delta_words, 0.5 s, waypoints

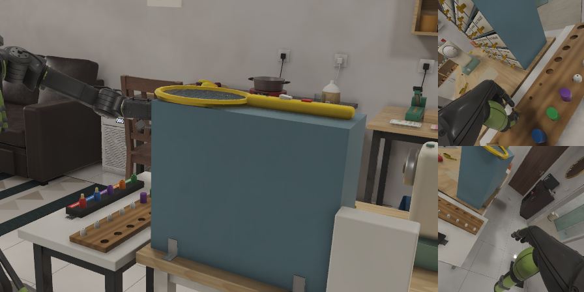R -496 250 1003, 0 100 0, 81 0 -59, 96, tips 15 -12 123, 21 106 124, 4 106 125, -13 107 122, -28 104 102. L -89 484 1298, 1 100 -3, -65 3 76, 6, tips 15 -31 124, 16 -61 125, 6 -44 73, -10 -40 66, -21 -39 59. Base. Camera 538, 1 27 96, 100 -4 0

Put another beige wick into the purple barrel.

R right 0 tipaway 0 L right 0 tipaway 0 close 6t499494500i500509500m500500500r500500500l500500500 B499500500
